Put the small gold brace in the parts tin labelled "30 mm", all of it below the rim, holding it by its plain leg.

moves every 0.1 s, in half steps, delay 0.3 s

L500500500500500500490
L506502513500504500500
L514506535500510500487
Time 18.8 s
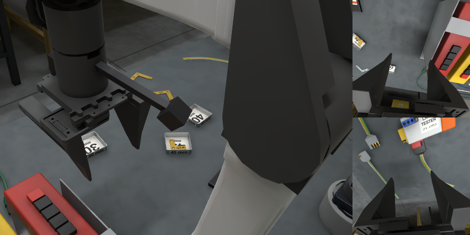C539 R564600466501600498430499428075 L486589333502600500430501428075

L525510560498518501500
L531514579498524501490
L536518591498526501500
L537522595498526501491
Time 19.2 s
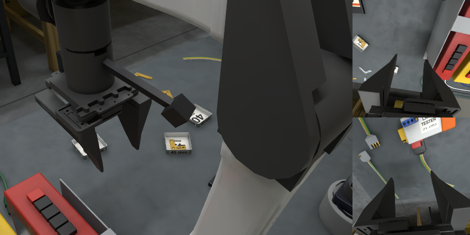C539 R563600466501600498430499428075 L490590341502600499424500435046

L536526593498528504500
L533530590498528504490
L533540588498528501500
L533550585498528501491
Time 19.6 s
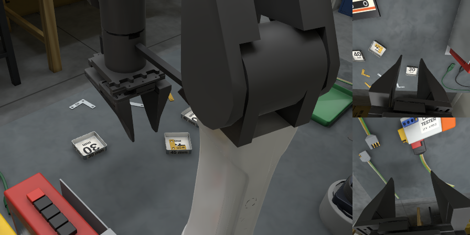C539 R563600466501600498430499428075 L496594356501600497414499448037

L533560578497528503500
L530568572498528501500
L525574560498526501500
L519576547500526503500
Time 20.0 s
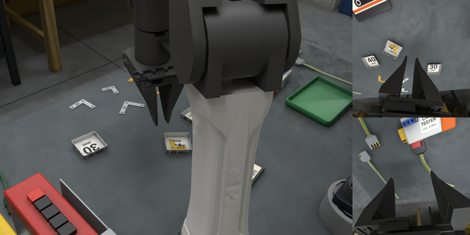C539 R563600466501600498430499428075 L503603372499600496406498465018

L512566532500522503500
L507550518498516501500
L502536506
L502522499
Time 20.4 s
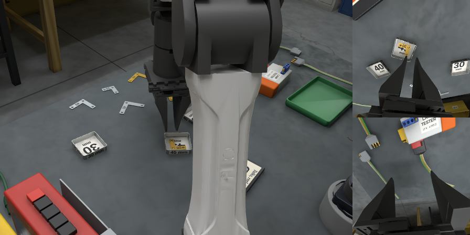C539 R563600466501600498430499428075 L507617382498600497402497482018

hold
hold
L505514496
L507518496
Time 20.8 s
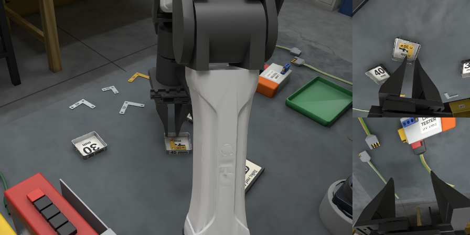C539 R563600466501600498430499428075 L507620383498600497401497483018

L506524498498502501500
L504528499
L502530499
L503530497
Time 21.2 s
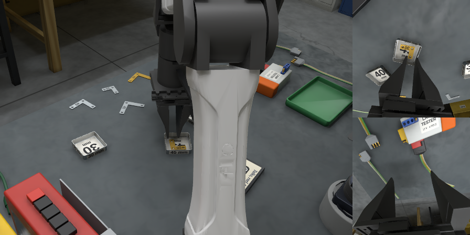C539 R563600466501600498430499428075 L508622383498600497401497484018

L503526497
L500522497
L500518497
L502516496498500501493
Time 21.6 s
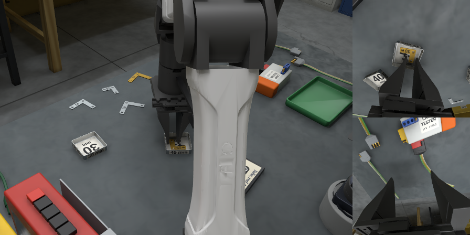C539 R563600466501600498430499428075 L508625383498600497401497484018

hold
L500516494497500503496
hold
hold
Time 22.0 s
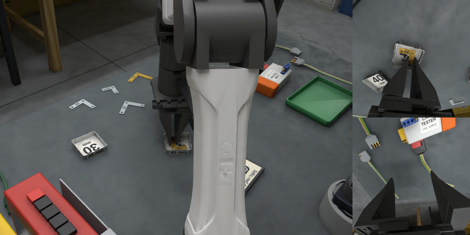C539 R563600466501600498430499428075 L508625383498600498401497484011

hold
L500482500501500502497
L496452501504500502500
L483440504504494502500
L467448507505488503500
L438460501505478503500
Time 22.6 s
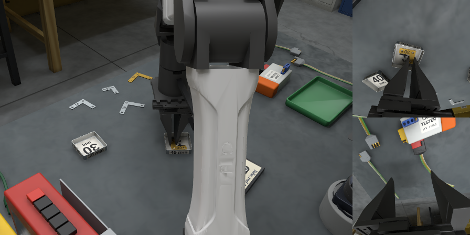C539 R563600466501600498430499428075 L508623382498600496401497484009

L414470489504470502500
L399478484504466502500
L398484483503466503500
L401494483501466502500
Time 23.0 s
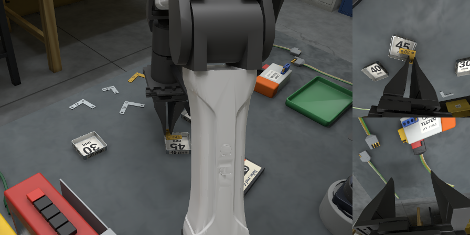C539 R563600466501600498430499428075 L500617382498600496403497475009

L403506483499466498500
L414520479496470498500
L431526481496474498500
L453526485496480498500
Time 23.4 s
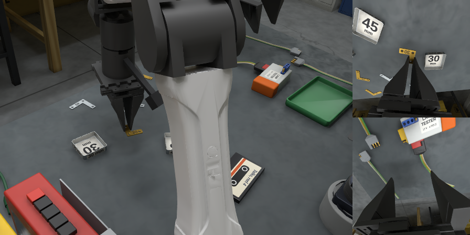C539 R563600466501600498430499428075 L480615379497600498412496453009

L471526494499486498500
L483518499500490500500
hold
hold
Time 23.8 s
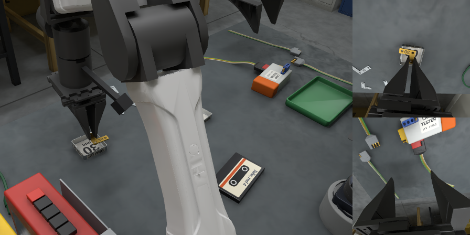C539 R564600466501600498430499428075 L469619375499600495420496440009

L496510501
L494514502
L494520502499498498500
L497524503
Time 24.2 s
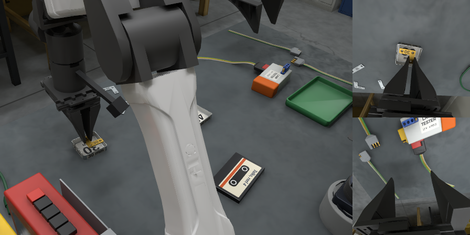C539 R563600466501600498430499428075 L468620375498600496421496438009

L497526503
L497528500
L500526497
L500524494
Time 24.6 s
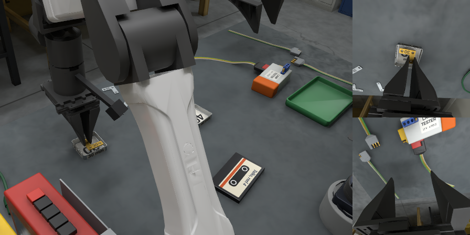C539 R563600466501600498430499428075 L467623376499600496421496438009

L500518494
hold
hold
L502512496497498497506
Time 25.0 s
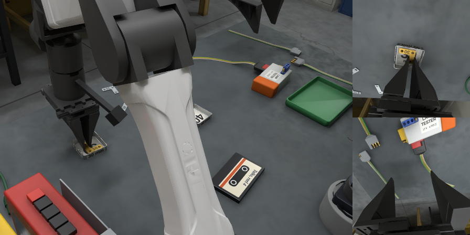C539 R563600466501600498430499428075 L467626376498600496421496438009

hold
hold
hold
L499496498499498498500
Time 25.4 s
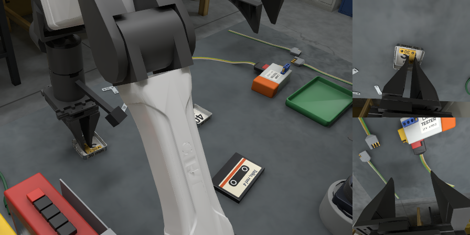C539 R563600466501600498430499428075 L467626376498600496422496438015

L496466501503500500500
L495436504504500502500
L497412505
L497406505505498503525
L498420504
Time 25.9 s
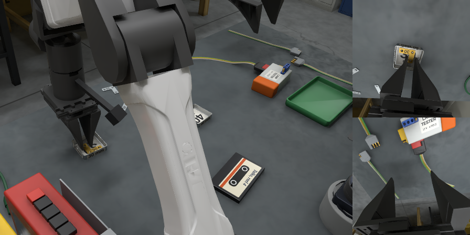C539 R564600466501600498430499428075 L467623376499600496421496438015

L501446502
L500470500
hold
hold
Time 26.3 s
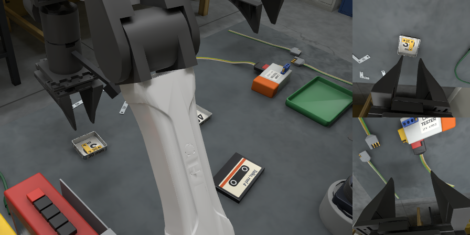C539 R563600466501600498430499428075 L467609376498600497422496438040

hold
hold
hold
hold
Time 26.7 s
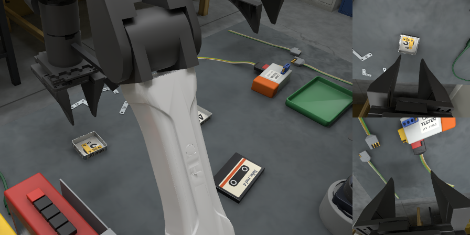C539 R563600466501600498430499428075 L467608376498600496422496438040

hold
hold
hold
hold
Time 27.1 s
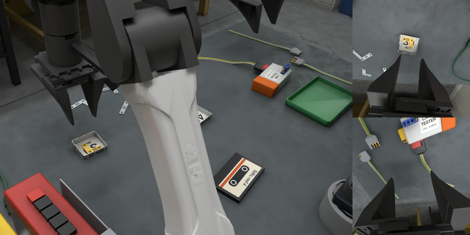C539 R563600466501600498430499428075 L467608376498600496422496438040

hold
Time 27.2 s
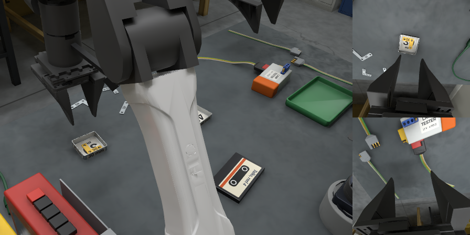C539 R563600466501600498430499428075 L467608376498600496422496438040

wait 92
L498488501
hold
hold
hold
hold
hold
hold
hold
hold
hold
hold
hold
hold
hold
hold
hold
hold
hold
hold
hold
hold
hold
hold
hold
hold
hold
hold
hold
hold
hold
hold
hold
hold
hold
hold
hold
hold
hold
hold
hold
hold
hold
hold
hold
hold
hold
hold
hold
hold
hold
hold
hold
hold
hold
hold
hold
hold
hold
hold
hold
hold
hold
done
